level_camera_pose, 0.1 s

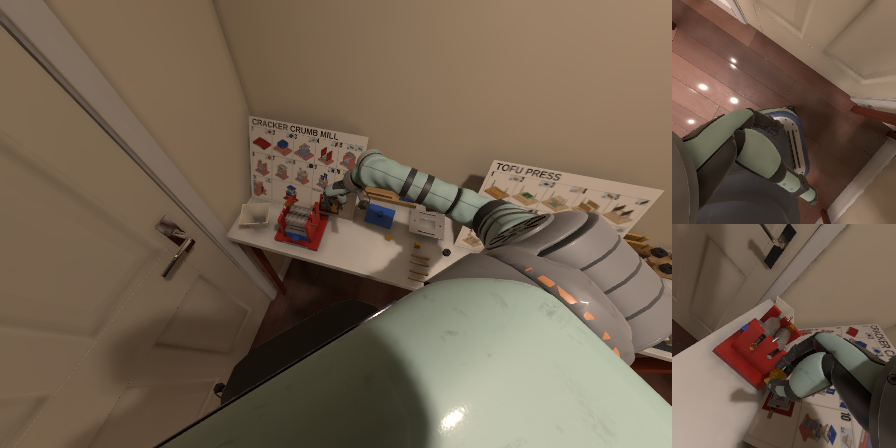R -4 560 423, 1 100 0, -96 1 30, 12, tips 13 27 104, 17 52 105, 3 51 105. L -261 945 -20, 34 51 79, 25 -86 44, 81, tips 13 10 103, 18 -89 104, 3 -90 105. Base. Head -29 57. Camera 1563, 0 84 54, 100 0 0
R499640356501600500404501530012t500500500i500500500m500500500 L435736245534551579525414544081t500500500i500500500m500500500 B500500500 E500500

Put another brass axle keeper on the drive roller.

R486635356500600500405500530000t502517494i501491497m501494497
